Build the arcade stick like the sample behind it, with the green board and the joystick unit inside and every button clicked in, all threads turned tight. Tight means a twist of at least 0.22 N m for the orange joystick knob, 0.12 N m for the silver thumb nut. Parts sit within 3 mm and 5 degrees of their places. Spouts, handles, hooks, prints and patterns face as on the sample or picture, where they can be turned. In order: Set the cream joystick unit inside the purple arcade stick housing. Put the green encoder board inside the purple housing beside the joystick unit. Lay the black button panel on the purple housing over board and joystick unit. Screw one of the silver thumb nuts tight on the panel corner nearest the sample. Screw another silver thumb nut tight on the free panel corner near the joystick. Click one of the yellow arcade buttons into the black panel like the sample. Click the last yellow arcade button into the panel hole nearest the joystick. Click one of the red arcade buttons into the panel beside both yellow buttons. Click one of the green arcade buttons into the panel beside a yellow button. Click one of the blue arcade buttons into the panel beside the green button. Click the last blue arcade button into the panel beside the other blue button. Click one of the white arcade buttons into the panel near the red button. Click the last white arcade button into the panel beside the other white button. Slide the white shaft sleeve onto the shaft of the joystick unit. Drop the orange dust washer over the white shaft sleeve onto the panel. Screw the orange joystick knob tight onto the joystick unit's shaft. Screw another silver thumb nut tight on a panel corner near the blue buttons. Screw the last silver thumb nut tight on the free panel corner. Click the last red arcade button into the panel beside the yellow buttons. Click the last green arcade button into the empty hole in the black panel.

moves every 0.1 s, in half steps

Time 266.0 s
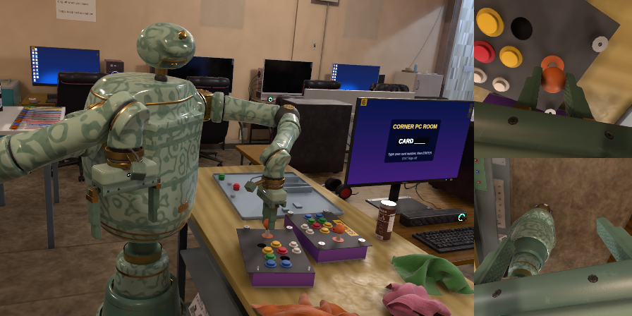C516 R453593432500600500427500432110e386567430 L536638540500600501464499593029e551563607

hold
hold
L500502500497546500500
L501502501499592501500
L501502501500606500500
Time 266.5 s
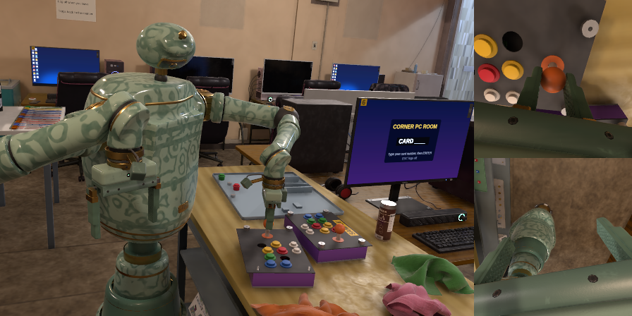C516 R453593432500600500427500432110e386567430 L536638540500600500508500600029e551565608

L500502500500608500500
L500502500500608500500e497528508
L500502500499608501500
L499502501499610501500
L499502501500608500500
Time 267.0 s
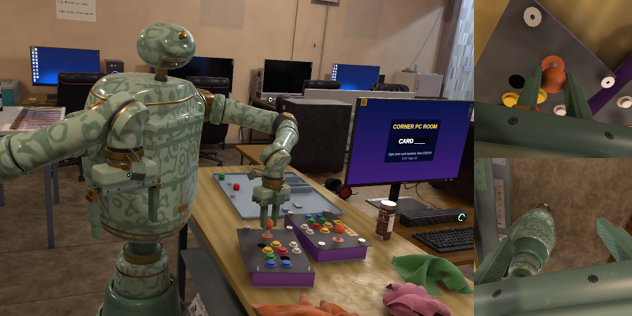C516 R453593432500600500427500432110e386567430 L536638540500600500590500544029e550571609

L499502501500608500500
L500502503500608500500
L500502503500610500500
L500502503501608501500
L500502503501608501500
